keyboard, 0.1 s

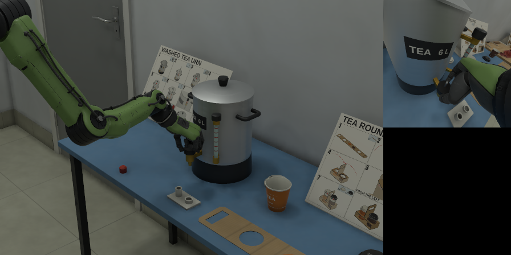R -12 892 1648, 4 97 25, 99 0 -16, 24, tips 15 19 125, 15 71 125, 6 45 69, -10 42 62. Base. Camera 1026, 0 44 90, 100 1 0

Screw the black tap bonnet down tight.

> z3 thumb -6 1 0 index 7 -1 0
